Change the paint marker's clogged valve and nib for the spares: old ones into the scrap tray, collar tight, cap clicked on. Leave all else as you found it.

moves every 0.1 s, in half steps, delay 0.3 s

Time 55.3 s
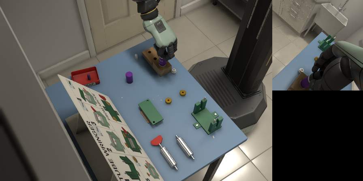C557 R517728445499600501560502420019t519535648i530573649m508574649r487552567e572685505

R501500497498584501500
R502500499498580501500
R500500500501574502500t502524492m499487494
R500500500501570502500
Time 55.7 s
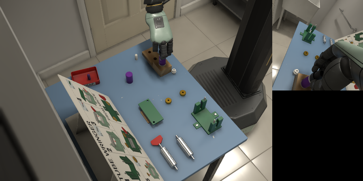C557 R517728446501600501511500401019t518536648i530572649m509575649r487552567e583690510

R500500500501566502500
R501500502501562502500
R500500500499562503500
R500500500499562503500t503524492
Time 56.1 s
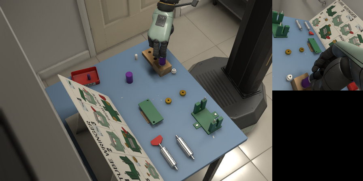C557 R517728446501600500455501411019t518536648i530572649m508575649r487552567e597693516

R502500499501560502500
R500498500501560502500
R500498500502562499500
R500500500502562499500
